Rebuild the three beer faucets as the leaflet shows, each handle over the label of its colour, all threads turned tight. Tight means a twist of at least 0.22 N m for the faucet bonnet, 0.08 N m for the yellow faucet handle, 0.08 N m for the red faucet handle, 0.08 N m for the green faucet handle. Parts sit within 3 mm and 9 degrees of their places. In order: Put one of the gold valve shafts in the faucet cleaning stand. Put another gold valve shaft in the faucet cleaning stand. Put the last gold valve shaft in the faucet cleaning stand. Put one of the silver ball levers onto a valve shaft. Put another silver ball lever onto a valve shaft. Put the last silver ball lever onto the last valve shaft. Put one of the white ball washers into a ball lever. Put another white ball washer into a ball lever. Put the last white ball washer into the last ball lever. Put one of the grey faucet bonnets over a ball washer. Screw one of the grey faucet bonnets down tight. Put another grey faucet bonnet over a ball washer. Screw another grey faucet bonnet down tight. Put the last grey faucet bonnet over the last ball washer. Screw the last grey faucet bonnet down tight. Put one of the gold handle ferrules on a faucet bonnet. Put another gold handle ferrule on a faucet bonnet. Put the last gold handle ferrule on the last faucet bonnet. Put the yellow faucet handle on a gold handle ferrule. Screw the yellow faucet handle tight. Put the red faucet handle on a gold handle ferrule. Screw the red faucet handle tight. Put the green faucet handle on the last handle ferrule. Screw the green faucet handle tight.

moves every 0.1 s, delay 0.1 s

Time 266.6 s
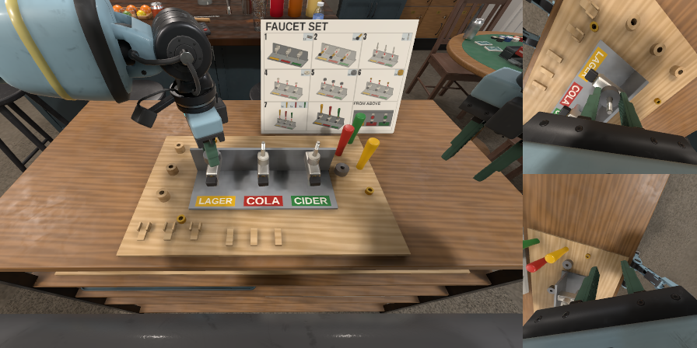C551 R580563306500600501550501414040e636519254 L473580327500600500455500590032e404519292 E500551

L504501500500559500500e501506502
L504501500500558499500e499505501
L504501499500558499500e499506502
L504501499500558499500e499508501
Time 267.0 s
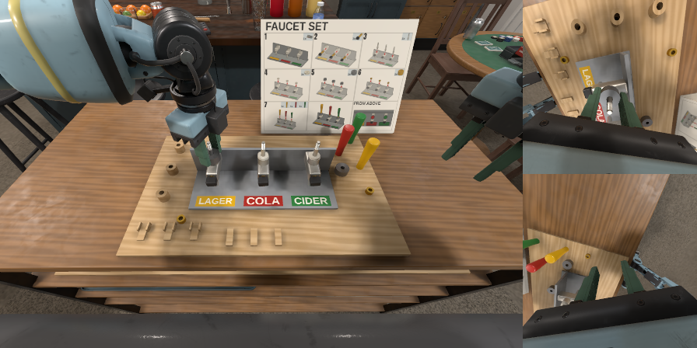C551 R580563306500600501550501414040e636519254 L473580327500600501550500586032e404522292 E500551

L503501499500558500500e500509502
L503501499500558500500
L503501498500558500500e499507501
L503501498500558500500
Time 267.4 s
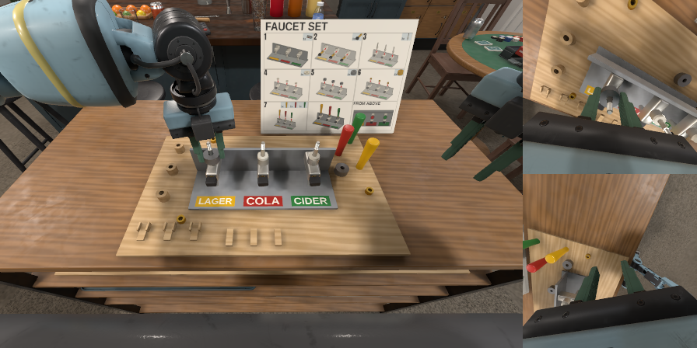C551 R580563306499600501550501414040e636519254 L473580328500600501599500517032e404525293 E500551

L502501498500558500500e500505501
L502501498500554500500
L502501498500534500500
L501501499500509500511
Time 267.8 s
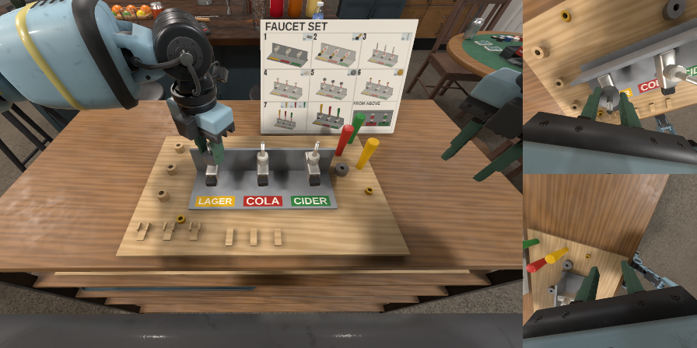C551 R580563306499600501550501414040e636519254 L473580328501600501578500437032e403527293 E500551

L501501499500481500500
L501501499500459500500e500494499
L500500500500450500500
L500500500500448500500
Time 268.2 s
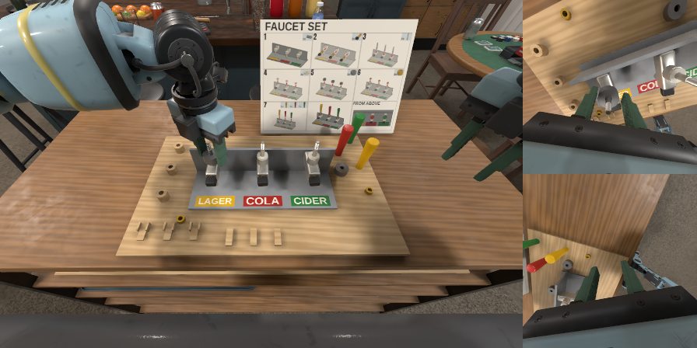C551 R580563306499600501550501414040e636519254 L473580327500600501589500455043e403527293 E500551

L500499500500448499500
L500500500500448499500e501493499
L500500500500448500500
L500500500500449500500
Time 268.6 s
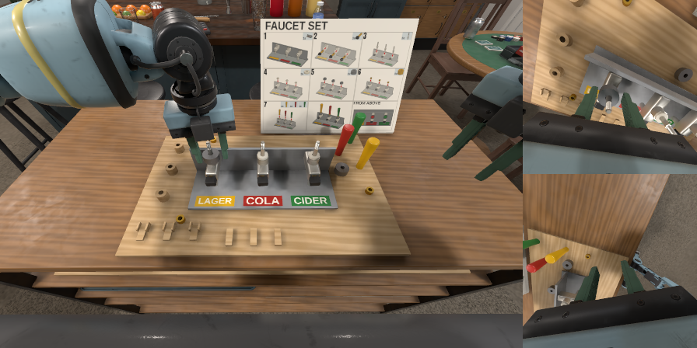C551 R580563306499600501550501414040e636519254 L473580327501600501595499532043e403524293 E500551

L500501500500448499500e500495500
L500500500500448499500
L500499500500448500500
L500500500499448500500e501492498
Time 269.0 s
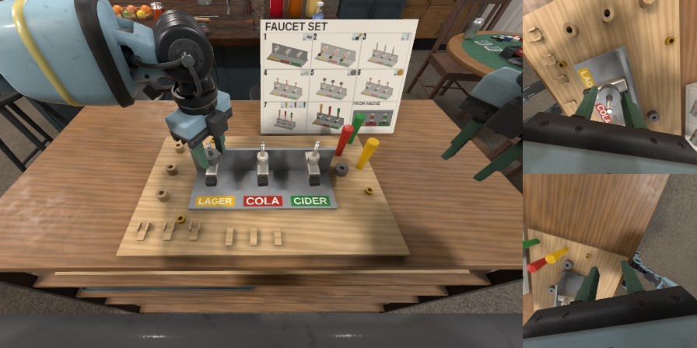C551 R580563306499600501550501414040e636519254 L473581327501600501544499590043e404522293 E500551

L500500500500448499500
L500500500500452500483
L500499500500470500500
L500500499
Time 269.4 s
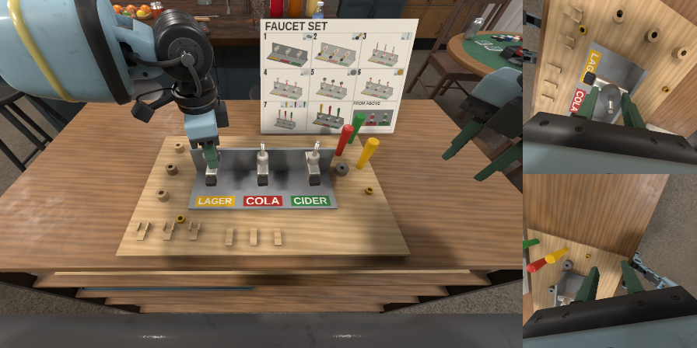C551 R580563306499600501550501414040e636519254 L473580327501600501469499595034e404519292 E500551

hold
L500500499500500500500
hold
hold
L500500499500523500500
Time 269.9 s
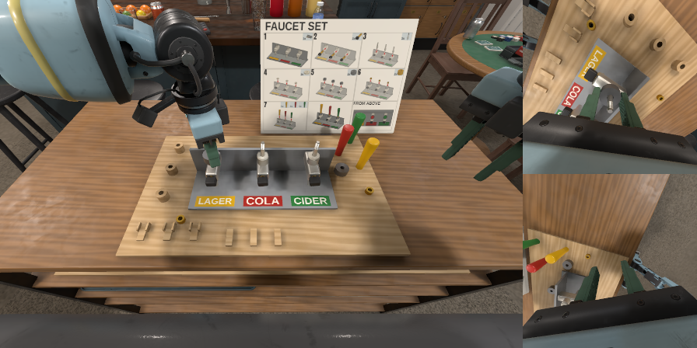C551 R580563306499600501550501414040e636519254 L473580327501600501460499592034e404519292 E500551

L500500499500546500500e499505501
L500500499500554500500
L500500500500554500500
L500500500500554500500e499505501
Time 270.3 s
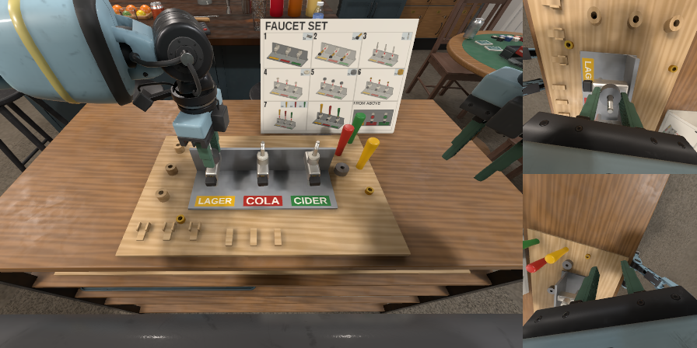C551 R580563306499600501550501414040e636519254 L473580327501600501524499597034e404521292 E500551

L500500501500553500500
L500500501501553500500
L500500501501554500500
L501500501501554500500e500504501
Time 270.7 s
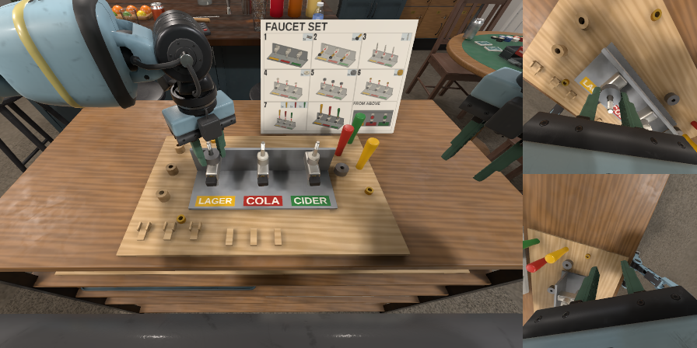C551 R580563306499600501550501414040e636519254 L473581327501600501581499558034e403524293 E500551

L501500501501552500500
L500500500500496500500
hold
L501500499
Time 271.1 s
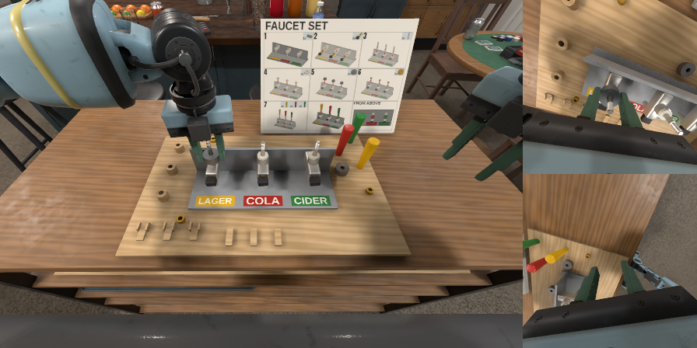C551 R580563306499600501550501414040e636519254 L473580327501600501597499522032e403525293 E500551

hold
L501500499500499500492
L501500499500500500490
L501500499500506500500
L501500499500515500500
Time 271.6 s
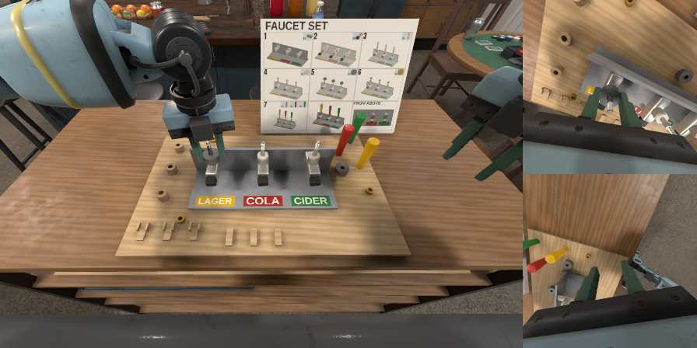C551 R580563306499600501550501414040e636519254 L473580327501600501597499523032e403525293 E500551

L501500499500522500500
L501500499500523500500
L501500500500517500500
hold
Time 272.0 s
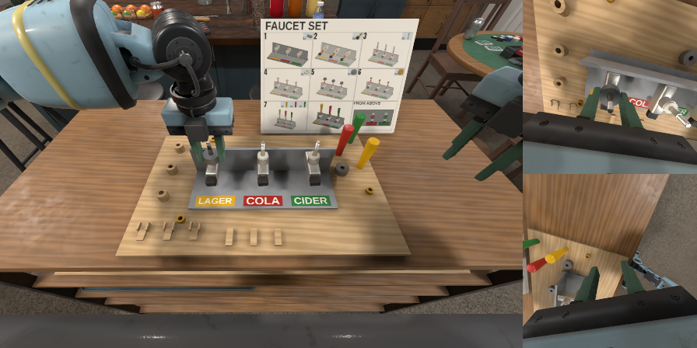C551 R580563306499600501550501414040e636519254 L473580327500600501600500498034e403526293 E500551

hold
R498492501500499500500 L501500500500502499515
R494486504500497500512 L501499500
R481492513500491500500 L500492501
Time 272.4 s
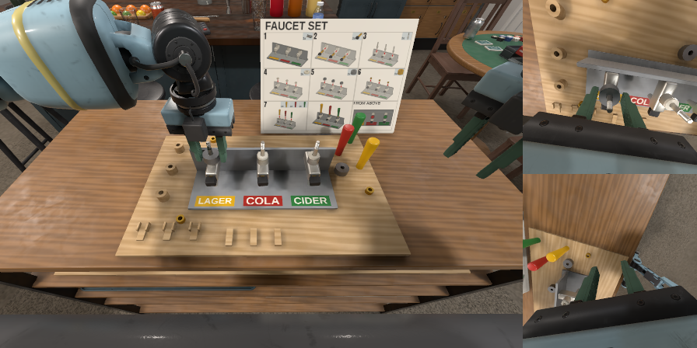C551 R580561306499600501551501414040e636519254 L473580327501600501600499495041e403526293 E500551

R468504522500486500500 L499482501
R460513528500482500500e472488537 L498472500e501483496
R456518531500480500500e468491539 L495468496500500500491
R455519531500479500500e465497540 L486473488
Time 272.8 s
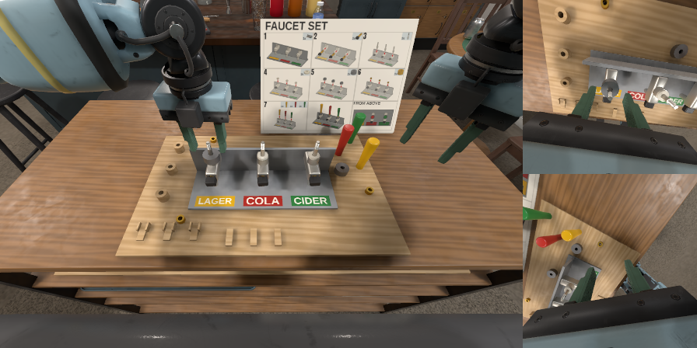C551 R568562314500600500567501426052e627514266 L473573327501600501600499494049e403523292 E500551

R455520531500479500500e462501539 L475482478
R454519531501479500500 L465488471
R453520531501479501500 L460493466
R454519531500479501500 L462495468
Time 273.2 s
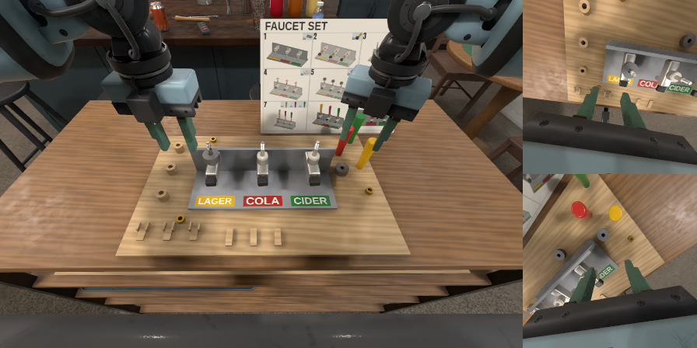C551 R545572330500600500589500454052e610514283 L460564316501600501600499494040e392519285 E500551

R455520531500479500500 L468496473
R456523531501479500500e452513525 L478497481
R458527530501480501500e454515521 L487498489
R465532526501483501500 L494499495
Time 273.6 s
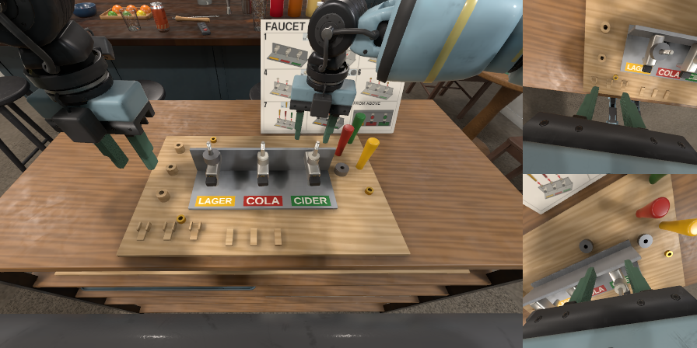C551 R528580341500600500598500480052e589520296 L449562306501600501600499494040e379520274 E500551

R473535520501487500500
R484528512501492500500
R494520505
R499510502
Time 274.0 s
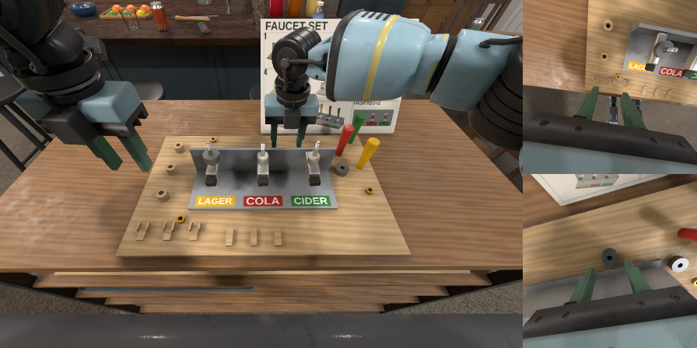C551 R515594350499600500600501501052e575528301 L447562305501600501600499494040e378520273 E500551

hold
hold
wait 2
R502510502
R502519504
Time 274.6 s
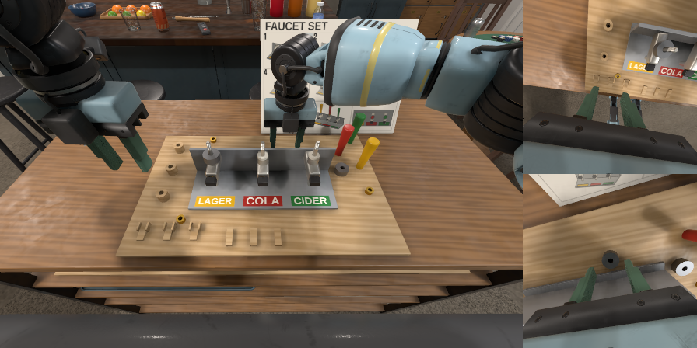C551 R515596350499600500600501500052e574530302 L447562305501600501600499494040e378520273 E500551

R501522503
R500518501
R500511500 L500500500
hold
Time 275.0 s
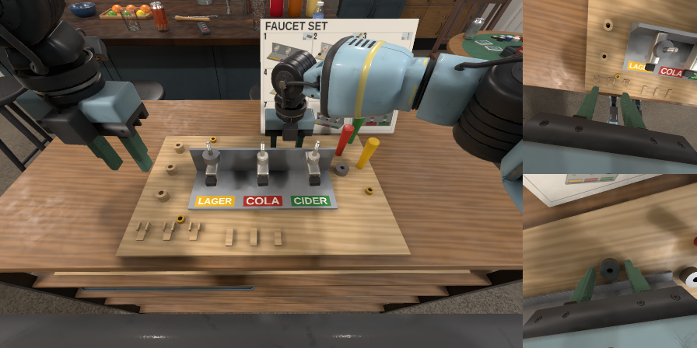C551 R516604351499600500600501500052e573534302 L447562305501600501600499494040e378520273 E500551

R500500500
hold
hold
R500500500500500500460
R500500500500500500460
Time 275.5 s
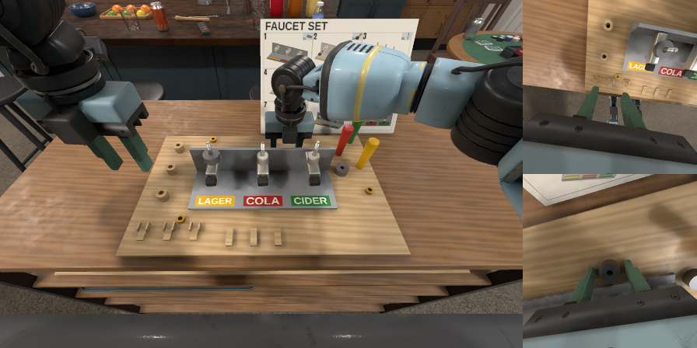C551 R516605351499600500600501500051e573535302 L447562305501600501600499494040e378520273 E500551

R500500500500500500460
R500500500500500500467
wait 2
R500498500
R500490500
R500480499500499500500
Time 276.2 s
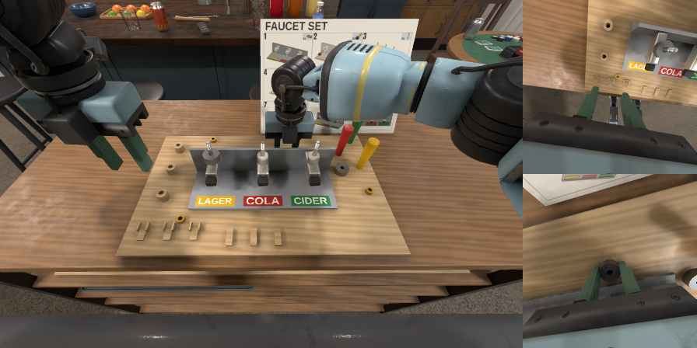C551 R516605351499600500600501500033e573535302 L447562305501600501600499494040e378521273 E500551

R497466495500494500500
R494455490500489500500
R491451486500485500500
R488453482499481500500e498473495
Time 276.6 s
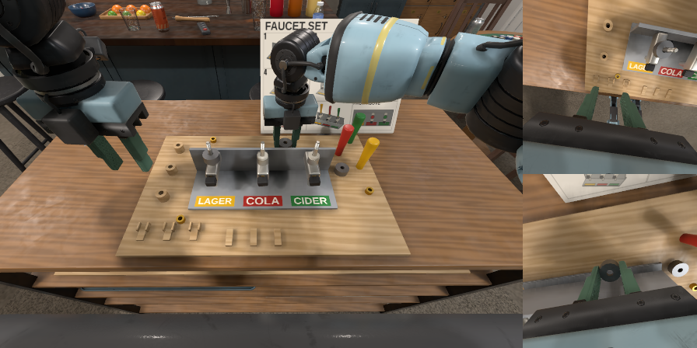C551 R515594350499600501600501507033e574528301 L447562305501600501600499494040e378520273 E500551

R486457479500477500500
R484462477500474499500
R483469475499471499500
R482474474499470500500
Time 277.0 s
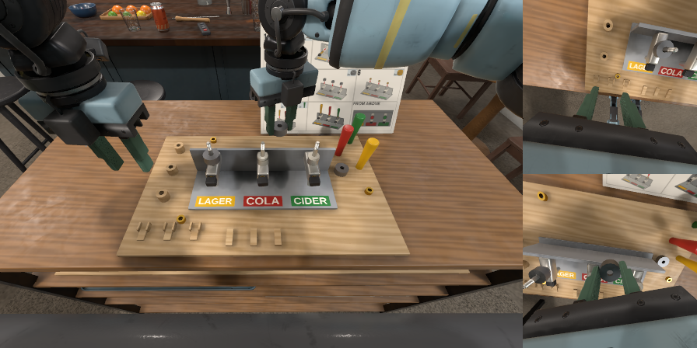C551 R508572340499600501591500542033e574518299 L447562305501600501600499494040e378521273 E500551

R484483476500473500500
R487491480500478500500
R491506487500486500500
R496518494500493500500
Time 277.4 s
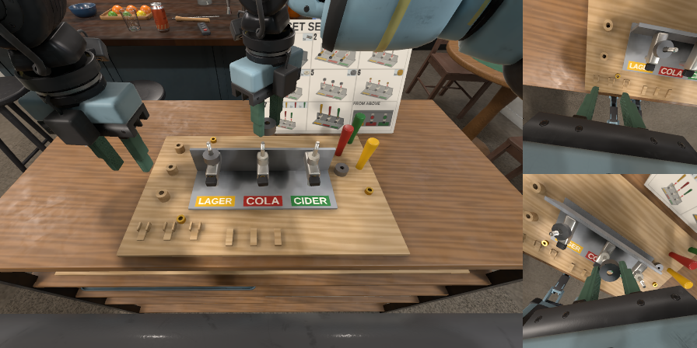C551 R502564331499600501569500572033e571514298 L447562305501600501600499494040e378521273 E500551

R499520498e501506502
R500515500
R500508500
hold
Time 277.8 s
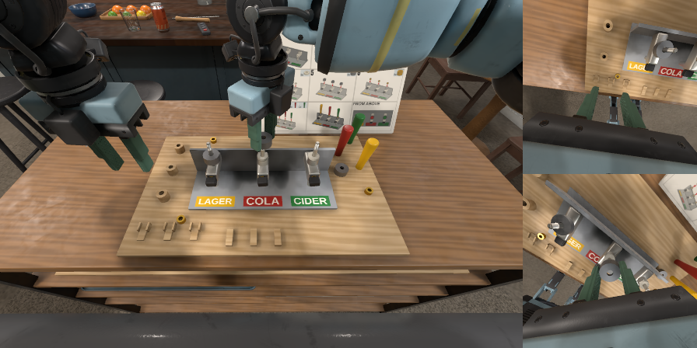C551 R500571328499600501562500579033e571517299 L447562305501600501600499494040e378521273 E500551

hold
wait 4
R500501500
R499504501
R499506501
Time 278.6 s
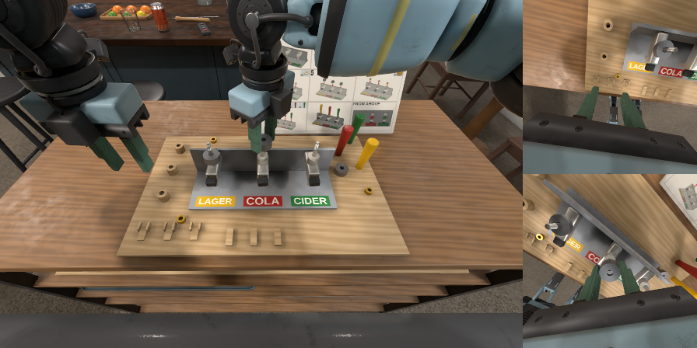C551 R500572328499600501562500579033e572518299 L447562305501600501600499494040e378521273 E500551

R499506500
R500505500
R500505500
R500506500
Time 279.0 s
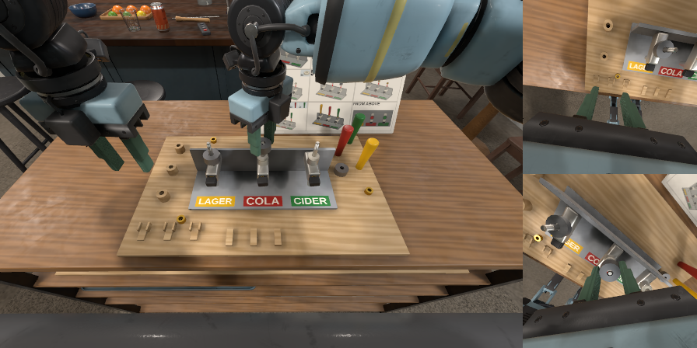C551 R500574328499600501562500579033e571519300 L447562305501600501600499494040e378521273 E500551

R500506500
R500505500
R500505500
R500505500
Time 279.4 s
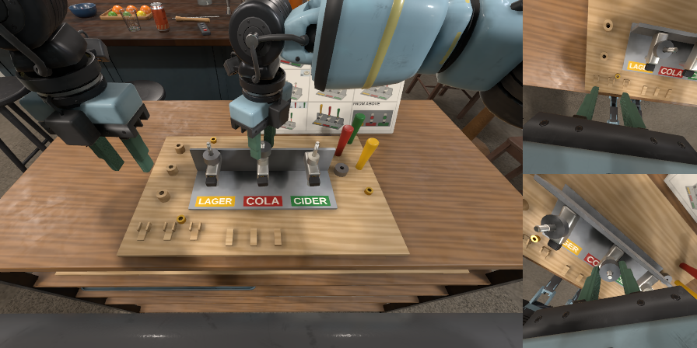C551 R500577329499600501562500579033e572520300 L447562305501600501600499494040e378521273 E500551

R500505500
R500505500
R500506500
R500506500
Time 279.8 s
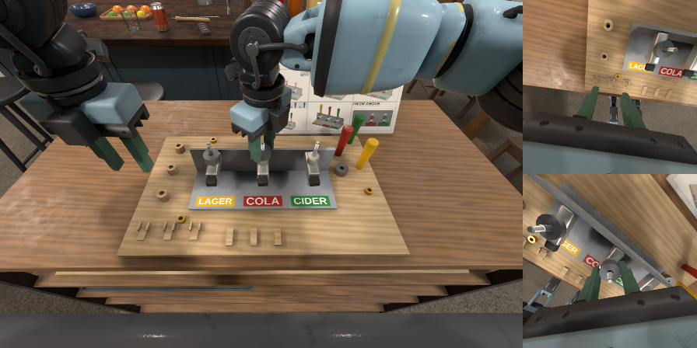C551 R500580329499600501562500579033e572522300 L447562305501600501600499494040e378521273 E500551

R500505500
R501503500
hold
R500500500
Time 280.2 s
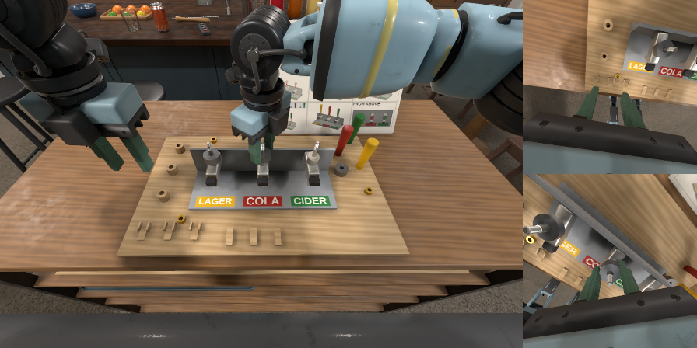C551 R500581329499600500562500579032e572523301 L447562305501600501600499494040e378521273 E500551

R500500500500500500500
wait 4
R500500500500504500500
R501500500500524500500
R501500500500545500500
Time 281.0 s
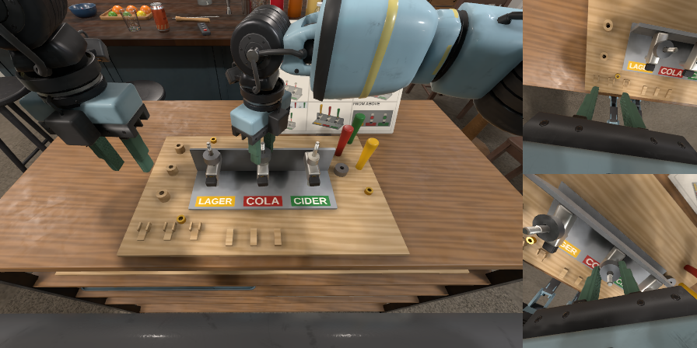C551 R500581329499600500564500577032e572523301 L447562305501600501600499494040e378521273 E500551

R500500500500554500500
R500500499500556500500e499492499
R500500499500557500500
R499500499500556500500e497489497
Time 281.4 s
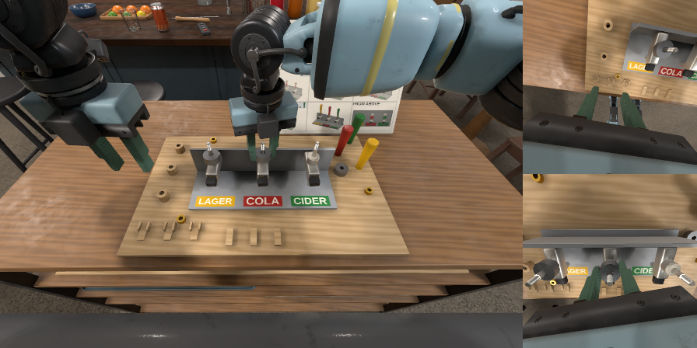C551 R500581329499600500599501512032e571521300 L447563305501600501600499494040e377521273 E500551

R499500499500556501500
R499500499500557501500
R498500499500557500500
R498500500500556500500e495489497
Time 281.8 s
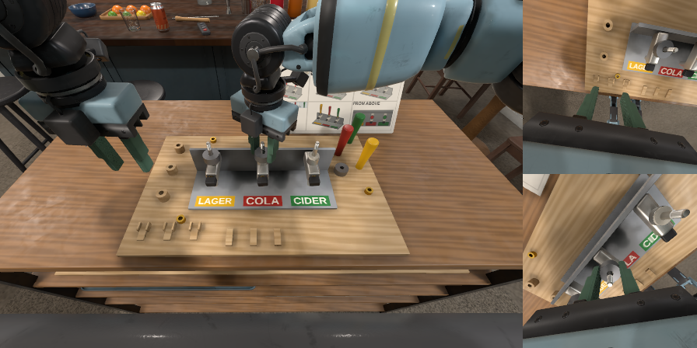C551 R500581329499600500581501441032e571516299 L447562305501600501600499494040e377521273 E500551

R498500500501556501500
R498500500501557501500
R497500501501556500500e495489496
R497500501501556500500
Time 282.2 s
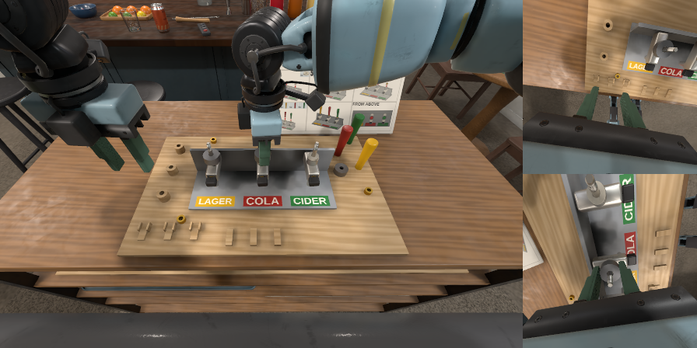C551 R500581328499600500497500400032e570512298 L447563305501600501600499494040e377521273 E500551

R497500502501557501500e494487495
R498500502501557500500
R498500502501556500500
R498500503501556500500e492487494
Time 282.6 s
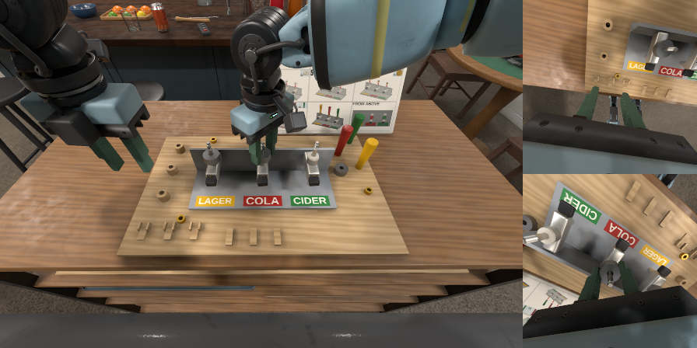C551 R500581328499600500423499437032e567507296 L447562305501600501600499494040e377521274 E500551

R498501503501557500500
R499501503501557500500e489484492
R499501503501556500500
R500501503501556500500
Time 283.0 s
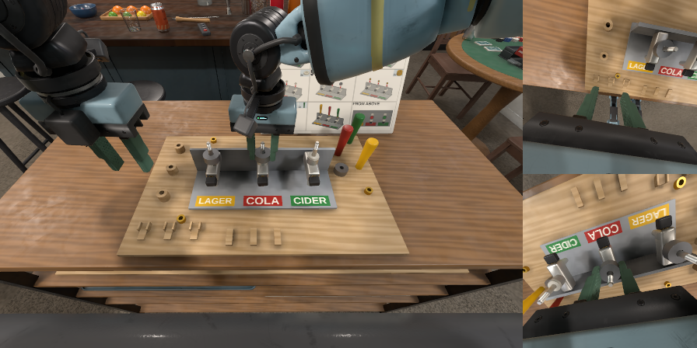C551 R500581328499600499402499518032e564501293 L447562305501600501600499494040e377521274 E500551

R500501503501557500500
R500501503501557499500
R501501502501557499500
R501501502500552499500
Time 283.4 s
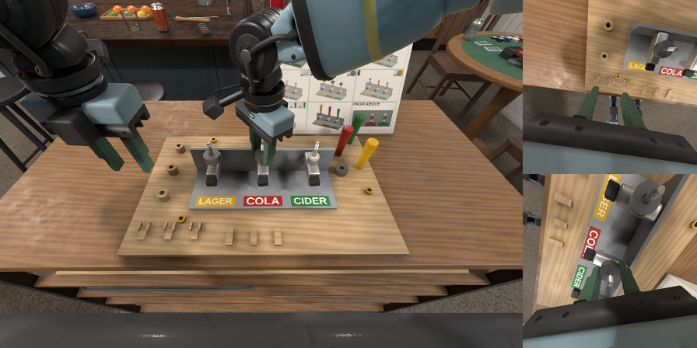C551 R500581328498600500440499580032e559495289 L447563305501600501600499494040e378521274 E500551

R501501502500533499500
R501501501500508499511e500502501
R501501501500478499500e519518513
R501501501500454500500
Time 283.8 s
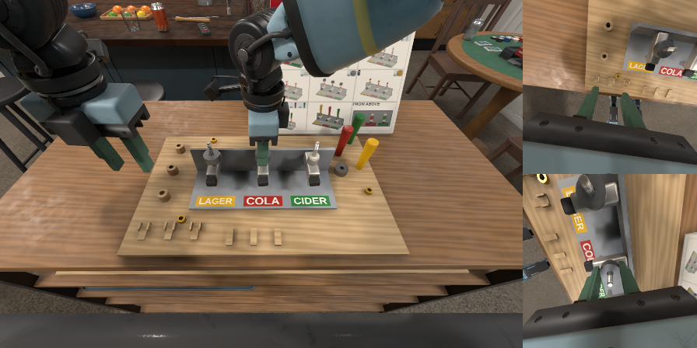C551 R500581328499600500496500600032e556493287 L447562305501600501600499494040e378521273 E500551

R501500501500444500500
R500499500501442499500
R499500500501443500500
R500501500500443500500
